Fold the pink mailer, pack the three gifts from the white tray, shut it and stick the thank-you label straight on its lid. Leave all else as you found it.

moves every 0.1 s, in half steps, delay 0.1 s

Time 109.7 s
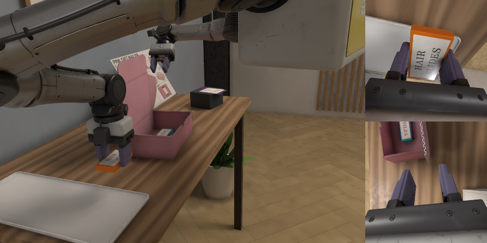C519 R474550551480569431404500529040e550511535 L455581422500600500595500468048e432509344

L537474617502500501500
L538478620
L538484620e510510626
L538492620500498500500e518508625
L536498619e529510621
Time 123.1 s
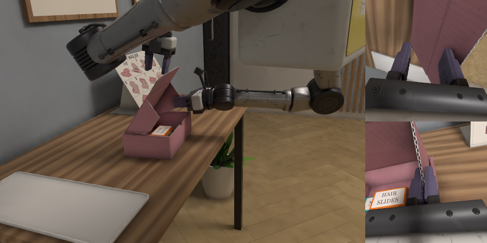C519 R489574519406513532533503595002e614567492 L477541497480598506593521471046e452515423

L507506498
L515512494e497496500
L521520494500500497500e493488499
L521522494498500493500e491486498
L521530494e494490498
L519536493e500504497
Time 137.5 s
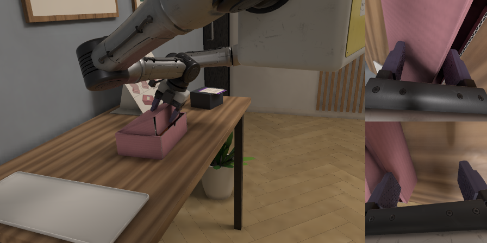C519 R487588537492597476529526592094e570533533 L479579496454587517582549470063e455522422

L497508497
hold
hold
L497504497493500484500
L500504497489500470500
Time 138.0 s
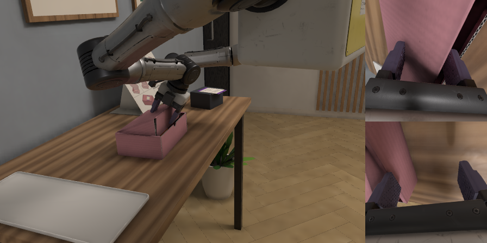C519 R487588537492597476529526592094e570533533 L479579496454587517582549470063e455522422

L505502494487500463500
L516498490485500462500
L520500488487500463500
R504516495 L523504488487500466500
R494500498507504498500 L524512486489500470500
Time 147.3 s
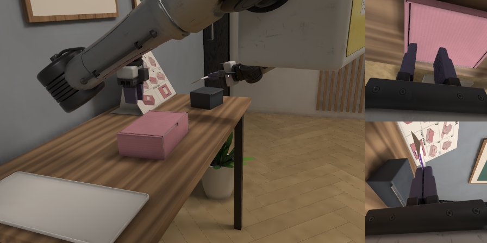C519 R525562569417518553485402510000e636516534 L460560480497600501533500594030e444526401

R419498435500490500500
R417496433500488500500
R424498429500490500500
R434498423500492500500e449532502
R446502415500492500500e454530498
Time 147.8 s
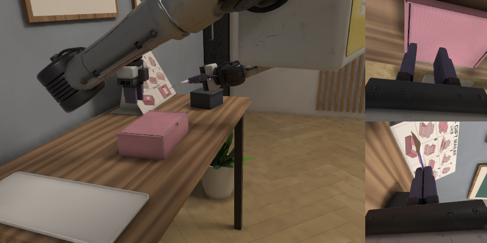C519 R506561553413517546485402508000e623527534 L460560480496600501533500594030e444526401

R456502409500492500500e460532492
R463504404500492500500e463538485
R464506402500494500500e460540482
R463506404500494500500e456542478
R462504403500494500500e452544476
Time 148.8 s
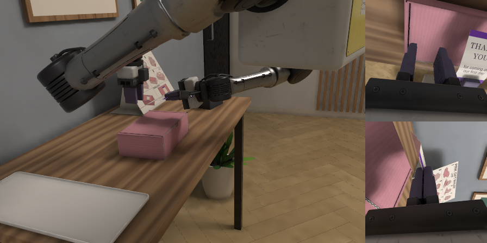C519 R483564501408517535484402506000e599548524 L460560480497600501533500594030e444526401

R485530456e481526473 L506512524
R495534481 L511520543
R501534496 L515528560
R504534498 L514534564
R507532498 L514536561
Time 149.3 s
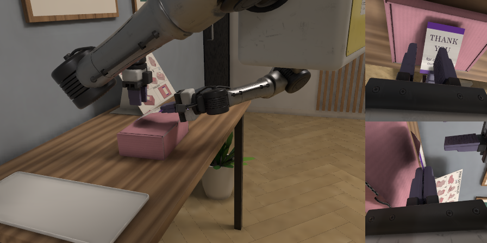C519 R480572492407517533483402505000e594554517 L462565490497600501533500594030e448527408

R508530496 L510544545e529502540
R507528498 L506558524e523512519
R505524497 L502562510e518518507
R505520497 L500552500
R503512500 L500538500
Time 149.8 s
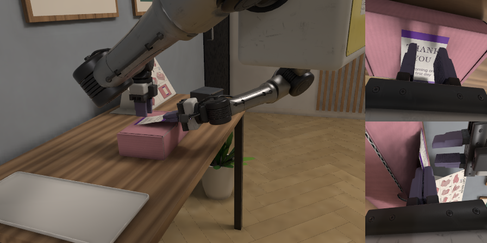C519 R482579492407517533483402506000e596557514 L464579498497600501533501594030e455529417

L500530500
L500522500
hold
hold
L500508500
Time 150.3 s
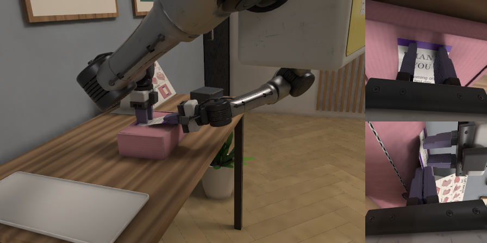C519 R482580492407518533483402506000e596557514 L464584498497600501533500594030e457531417

hold
hold
R500498500500500500511
R500496500500500500514
hold
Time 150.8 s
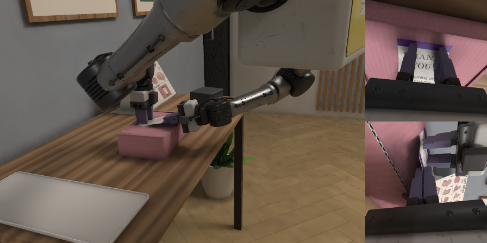C519 R482580492407518533483402506000e596557514 L464584498497600501533500594030e457531417

hold
hold
hold
hold
hold
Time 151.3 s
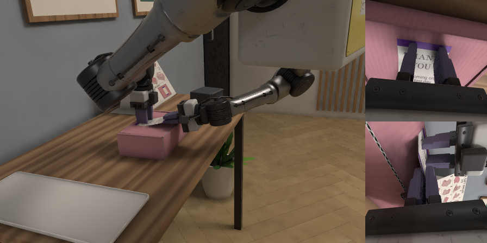C519 R482580492407518533483402506009e596557514 L464584498497600501533500594030e457531417

hold
R503500500
R514496496 L498508499
R528494492500500500540 L501508498
R553490492500500500540 L509498495
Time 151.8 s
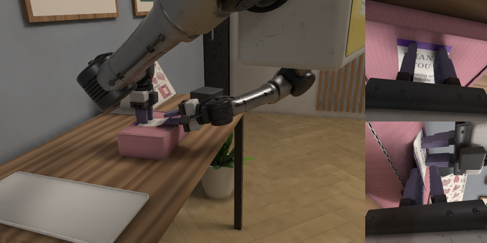C519 R484579491407518533483402506014e597557514 L464584498497600501533500594030e457531417

R575484500500500500540 L521490491
R582478530500500500540e573458535 L532494490
R575474557500500500540e572442548 L530504492
R566470577502500501534e572432548 L517512496
R563470574e570430541 L506512500
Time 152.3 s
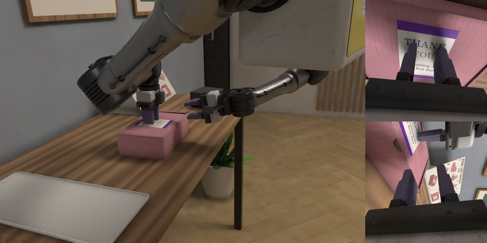C519 R502574498407518533483402506039e613549520 L470584496496600501533500594030e457533415

R554476561 L501510498
R539484543 L503508497
R520492522 L511498496
L521490491
R500500500 L529494488
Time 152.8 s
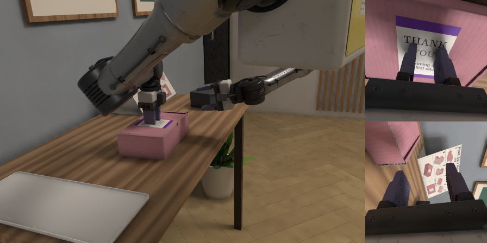C519 R513569510407517533484402505060e626535527 L471584496497600501533500594030e458534415

L527502489
L519512495
L508514499
L501510498
L501508498
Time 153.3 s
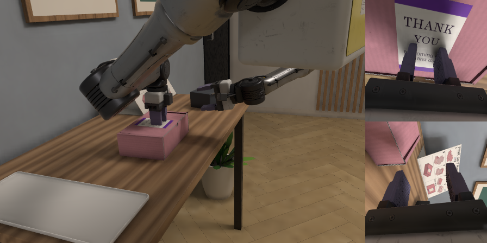C519 R513569510407517533484401505060e626535527 L476584494497600501533500594030e458536414

L509498495
R501500498 L519490493
L529494490
L529502490
L519512493
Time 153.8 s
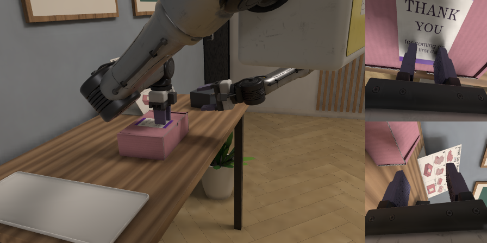C519 R513569510407517533484401505060e626535527 L480583492497600501533500594030e459536414

L507514498
L500510500
hold
hold
L500492500
L503470497500500500540e487486500
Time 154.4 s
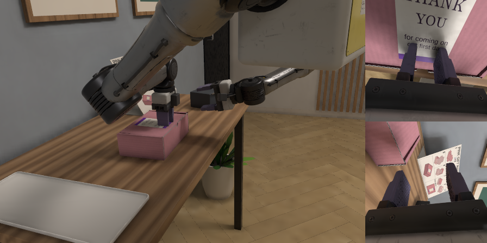C519 R513569510407517533484401505060e626535527 L482584492497600501533500594030e460538413

L510438482e477480494
L516418459e470482480
L517426423e462492455
L515446395e442474436
L511458381e430454428
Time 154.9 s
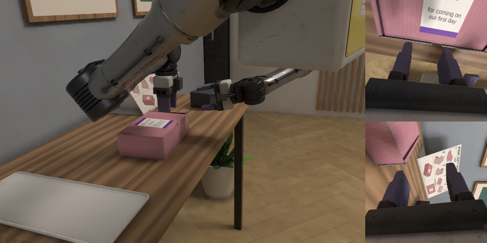C519 R513569510407517533484401505060e626536528 L485568481497600502533500594048e453534409

L508460381e434446429
L508468403e449454442
L508476428e468470457
L505488463
L503496487
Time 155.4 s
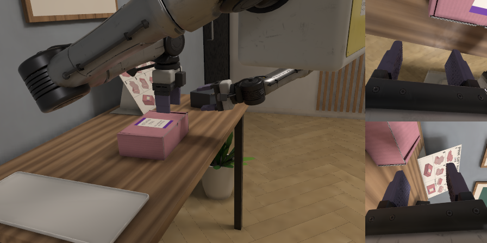C519 R513569510407517533484401505060e626536528 L487560457496600502533500594070e439524392

hold
L500500500
hold
hold
hold
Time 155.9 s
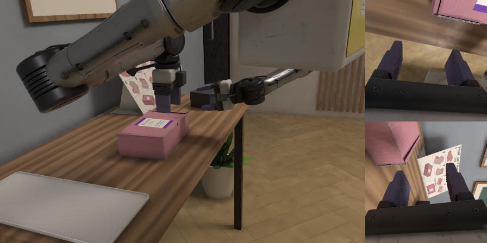C519 R513569510407517533484401505060e626536528 L488560455497600501533500594070e439524391

hold
hold
hold
hold
hold
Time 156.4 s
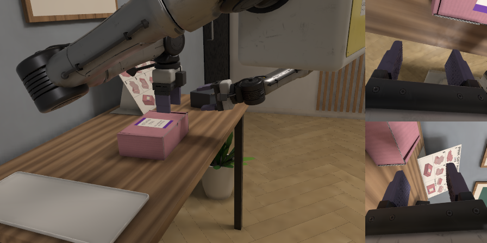C519 R513569510407517533484401505060e626536528 L488560455497600501533500594070e439524391

done
